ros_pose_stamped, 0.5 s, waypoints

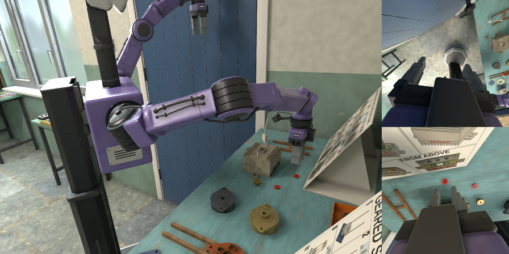R 611 -297 76, 0 0 -100, -82 -57 0, 30. L 509 300 503, 0 0 -100, 0 -100 0, 94. Base. Camera 25 -925 543, 29 88 -37, 94 -34 -8
right_pose: {position: {x: 0.6109, y: -0.2974, z: 0.0761}, orientation: {x: -0.885, y: 0.465, z: 0.002, w: 0.001}}
right_gripper: {position: 0.0298}
left_pose: {position: {x: 0.5085, y: 0.2999, z: 0.5031}, orientation: {x: -1.000, y: 0.000, z: -0.001, w: 0.000}}
left_gripper: {position: 0.0940}
base: {forward: 0.0000, left: 0.0000, turn_left: 0.000}

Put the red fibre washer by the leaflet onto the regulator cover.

right_pose: {position: {x: 0.6121, y: -0.2980, z: 0.0123}, orientation: {x: -0.886, y: 0.464, z: -0.001, w: 0.002}}
